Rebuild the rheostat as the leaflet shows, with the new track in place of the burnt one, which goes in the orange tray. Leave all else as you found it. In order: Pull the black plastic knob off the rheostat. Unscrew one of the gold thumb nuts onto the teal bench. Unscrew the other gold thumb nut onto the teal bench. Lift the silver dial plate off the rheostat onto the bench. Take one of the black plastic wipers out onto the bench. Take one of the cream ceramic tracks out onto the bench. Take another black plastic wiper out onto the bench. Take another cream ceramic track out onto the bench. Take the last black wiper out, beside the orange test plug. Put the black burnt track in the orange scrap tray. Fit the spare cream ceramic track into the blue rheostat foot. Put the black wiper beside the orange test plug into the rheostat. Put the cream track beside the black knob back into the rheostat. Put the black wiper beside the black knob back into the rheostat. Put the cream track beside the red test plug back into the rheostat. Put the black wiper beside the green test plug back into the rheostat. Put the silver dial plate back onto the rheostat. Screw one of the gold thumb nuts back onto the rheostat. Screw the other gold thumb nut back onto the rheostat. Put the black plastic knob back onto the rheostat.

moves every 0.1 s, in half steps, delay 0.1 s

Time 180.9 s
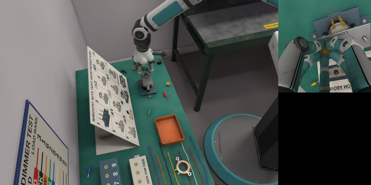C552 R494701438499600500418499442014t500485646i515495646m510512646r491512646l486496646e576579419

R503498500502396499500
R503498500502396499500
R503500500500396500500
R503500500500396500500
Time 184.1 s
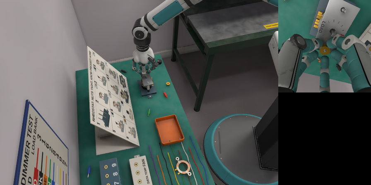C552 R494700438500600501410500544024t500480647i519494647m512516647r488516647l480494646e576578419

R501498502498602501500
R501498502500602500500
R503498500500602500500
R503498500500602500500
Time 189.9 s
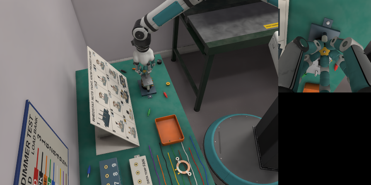C552 R494700438500600500588500452017t500483647i516495647m510513648r491513647l484495647e576579419

R501494502498600501500t500500499i501500499m500501499r500500499l500499499
R504498502500602500500t500499500r499500500l499499500
R503498500500602500500t500497500i503499500m501502499r498501499l497499500
R503500500500602500500r498501499
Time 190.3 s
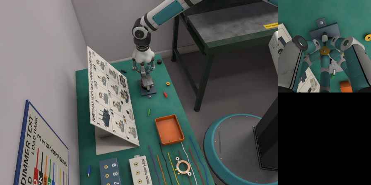C552 R494699438500600500541500409019t500482646i517495646m510514647r491515647l483495647e576578419

R503500500500602500500l498499500
R503498500498604501500m501502500r499501500
R501498502498604501500m501501500r499501501
R501498502499602498500
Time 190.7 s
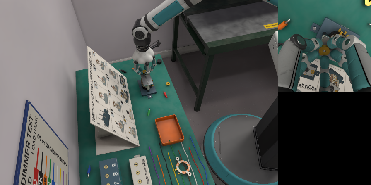C552 R494700438499600500465500406023t500480647i520494647m511515646r489515646l481494647e576578419

R503498500499602498500
R503498500500602500500
R503498500500602500500
R503498500500602500500
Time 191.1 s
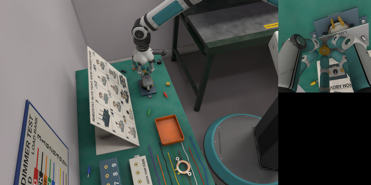C552 R494700438500600500409500458025t500480647i520494647m512516646r488516646l480494647e576579419

R501498502500604500500
R501498502498604501500
R503500500498602501500
R504498502500602500500
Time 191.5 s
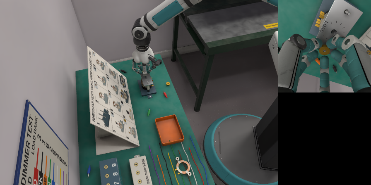C552 R494700438500600500406500535025t500480647i519494646m512516647r488516647l480494647e576579419

R501496502500602500500
R501498502500602500500
R503498500500604500500
R503498500500604500500
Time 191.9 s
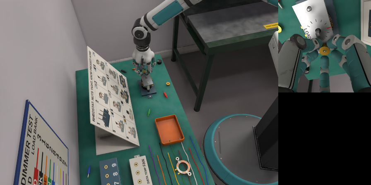C552 R494700438500600500457500590025t500480647i519494647m512516647r488516647l480494647e576579419

R503498500500602500500
R503498500500602500500
R501498502501602502500
R501498502501602502500
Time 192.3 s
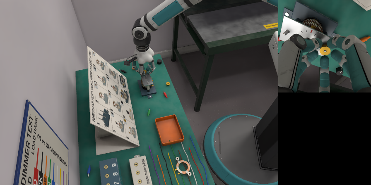C552 R494700438500600500534500594025t500480647i519494647m512516647r488516647l480494647e576579419

R503498500498602501500
R503498500498602501500
R501498502500604500500
R501498502500596500500
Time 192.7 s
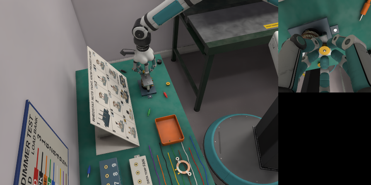C552 R494700438500600500594500534025t500480647i519494647m512516647r488516647l481494646e576579419

R503498500500560500500
hold
hold
hold
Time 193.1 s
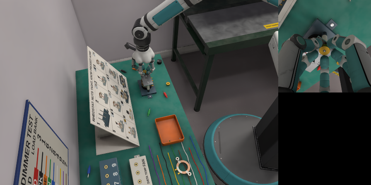C552 R494700438500600500600500498025t500480647i519494647m512516647r488516647l481494647e576579419

R501500502t500504500i497501500m498497500r502497500l503501500
R501504502t500505500i495501500m497496500r503496500l505502500
Rt500505500i495502500r503496500
R503500500500490500500t500501500i495502500m497496500r503496500l505502500
R503498500500454500500t500502499i499501499m499499499r501499499l502500499
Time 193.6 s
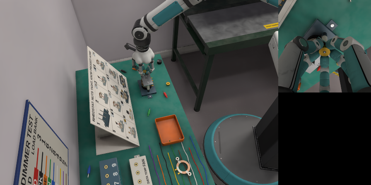C552 R494700438500600500600500499018t500483647i516495647m510514647r490514647l484495647e576579419

R503498500500418500500t500506497i493502496m496494496r504494496l507502496
R503500500500402500500t500510494i487503492m493489492r508490492l512505492
R503498500500398500500t500512493i484504490m491486490r509488491l515507490
R503498500500398500500t500511494i484503491l513508492
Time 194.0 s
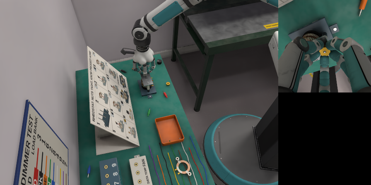C552 R494700438500600500587500549016t500484647i515496647m509514647r491512646l486494646e576579419

R501498502500398500500m492486491
R501496502500396500500
R503496500500396500500
R503498500498398501500
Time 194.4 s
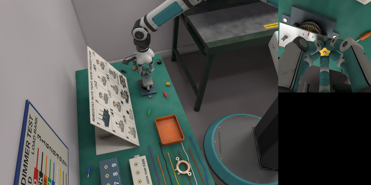C552 R494700438500600500527500596015t500485646i515496646m509513646r491512646l486495646e576579419

R503498500498398501500
R503496500500398500500
R503498500500396500500
R503498500500396500500m493486492l512508492
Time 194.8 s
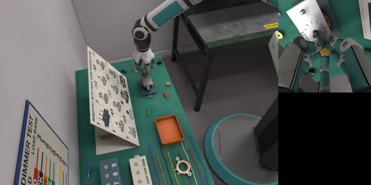C552 R494700438500600500452500588015t500485646i515496646m509513646r491512646l486495646e576579419

R503496500500398500500
R503498500500398500500
R503498500500398500500i485502491m493485491
R503498500500398500500
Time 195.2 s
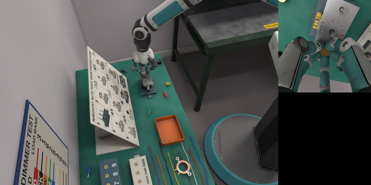C552 R494700438500600500402500519015t500485646i515496646m509513646r491513646l486495646e576579419

R503498500501396502500
R503498500501396502500
R503498500502398499500
R503498500502398499500
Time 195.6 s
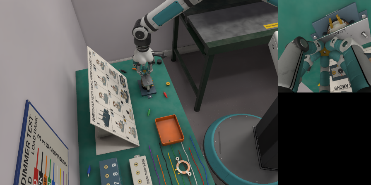C552 R494700438499600500412499452015t500485646i515496646m510513646r491513646l486495646e576579419

R503498500500398500500
R503498500500398500500
R503498500500396500500
R503498500500396500500
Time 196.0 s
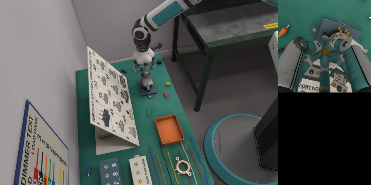C552 R494700438500600500470500405015t500485646i515495646m509513646r491513646l486495646e576579419

R503498500500398500500
R503498500500398500500
R503498500501398502500
R503498500501398502500t500510495m491486491l513508492
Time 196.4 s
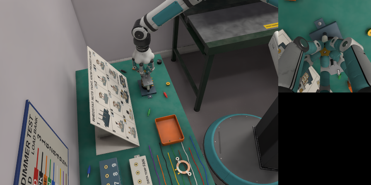C552 R494700438500600500546500411015t500485646i515495646m510513646r492512646l486495646e576579419

R504498502500404500500
R504498502500440500500
R503498500500478500500
hold
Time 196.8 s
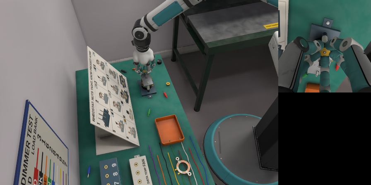C552 R494700438500600500590500457015t500484646i515495646m510513646r492512646l486495646e576579419

hold
R504494502500502500500t500508496i488502494m494489493r505492495l510506494
R504492502500510500500t500503499i496501498m498496498r502497499l503502498
R503492500500544500500t500500499i501500500m500501500r500501500l500500499
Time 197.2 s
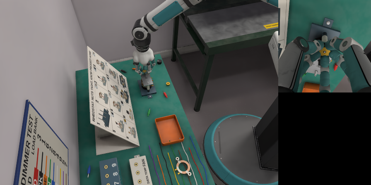C552 R494700438500600500591500457015t500484647i515495646m510513646r492512646l485495646e576579419

R501494502500582500500t500500499m500501500l499500500
R503494503500600500500t500500499r499500499
R504496502500604500500t500499500i501500500m501501500r499500500l499500500
R503498500500604500500t500497500i502500499m502502500r498501499l498499499
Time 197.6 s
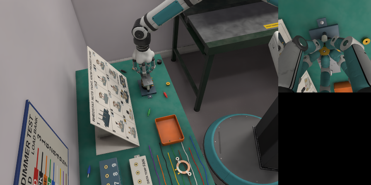C552 R494699438500600500550500413018t500483646i516494646m510514646r491515646l483496647e576579419

R501500502500602500500l499498499
R501498502500602500500
R501498502498602501500i501500500l499499500
R503498500498602501500
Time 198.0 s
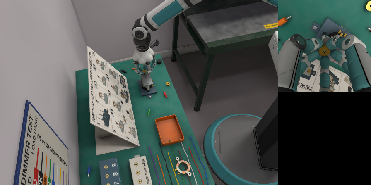C552 R494700438500600500474500403023t500480647i518494646m512516647r489516645l482494646e576579419

R503498500500604500500m500501500r499500501
R501498502500604500500
R501498502500602500500i501500501
R503498500500602500500
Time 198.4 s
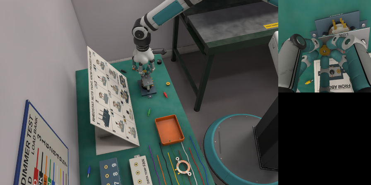C552 R494700438500600500409500458024t500480647i519494646m512516646r488516646l481494646e576579419

R503498500500602500500r500501500
R503498500500602500500
R501498502498602501500
R501498502498604501500
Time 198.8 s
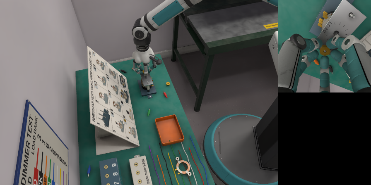C552 R494700438500600500406500534024t500480647i519494646m512516646r488517646l481494646e576579419

R503498500500604500500
R503498500500602500500
R503498500500602500500
R501498502500602500500
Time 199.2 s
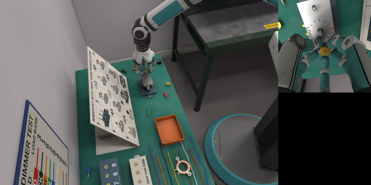C552 R494700438500600500449500586024t500480647i519494646m512516646r488517646l481494646e576579419

R501498502498602501500
R503498500498604501500
R503498500500604500500
R501498502500602500500
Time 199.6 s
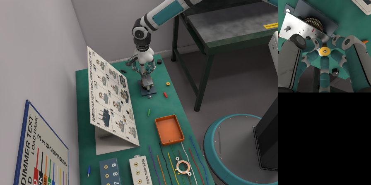C552 R494700438500600500525500597024t500480647i519494646m512516646r488517646l481494646e576579419

R501498502500602500500
R503498500500602500500
R503498500500602500500
R503498500500602500500l499499501
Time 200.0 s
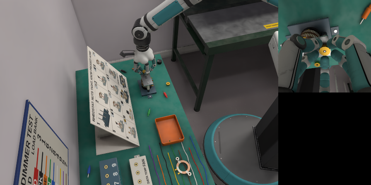C552 R494700438500600500585500552024t500480647i519494646m512516646r488517646l482494646e576579419

R503498500500596500500
R503498500500560500500
hold
hold
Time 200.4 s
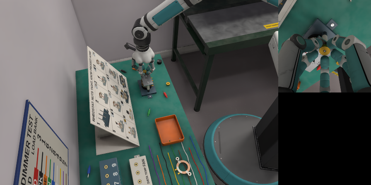C552 R494700438500600500600500499024t500480647i519494646m512516646r488517646l481493647e576579419

R501498502501500502500
hold
hold
R503500500t500502500i499500500m499499500r500499500l502501500
R501502502500498500500t500505500i495501500m497496500r502496500l505502500
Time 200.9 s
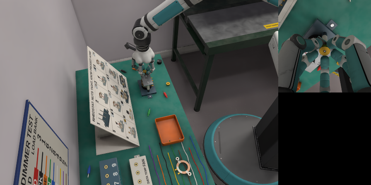C552 R494700438500600500600500499024t500480647i519494646m512516646r488517646l481493647e576578419

R501502502l505502500
R501500502500492500500t500505500i495501500m497496500r503496500l506502500
R503498500500456500500t500499500i499500500m499500500r501500500l506502500
R503498500500418500500t500504498i494502497m497495497r504495497l506502497
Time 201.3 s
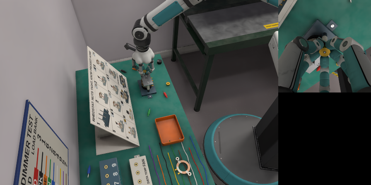C552 R494700438500600500600500506018t500484647i516495647m510514647r490514647l485495648e576579419

R504500502500400500500t500508495i489504493m494490493r507491493l511504492
R504500502500398500500t500512493i484505490m491485490r509487491l514506489
R503498500500398500500t500511494m492486491r508489492
R501496502500398500500l513507491
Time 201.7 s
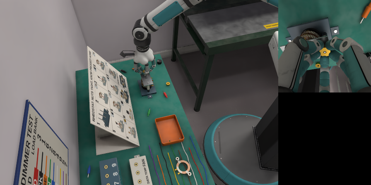C552 R494700438500600500576500565015t500484646i515496646m508513646r491512646l487494646e576579419

R501496502500396500500i485503491m494486491l512508492
R501496502500396500500m494485491
R501496502500398500500
R501496502500398500500
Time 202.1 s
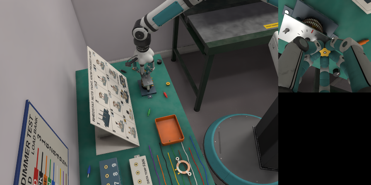C552 R494700438500600500508500600015t500485646i515496646m508513646r491513646l486495646e576579419

R503496500500398500500
R503496500500398500500
R503496500500396500500
R503496500500396500500
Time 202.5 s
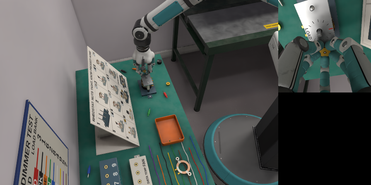C552 R494700438500600500436500577015t500485646i514495646m509513646r491513646l486495646e576579419

R503496500500398500500m495485492
R503496500500398500500
R503498500500398500500
R503498500500398500500
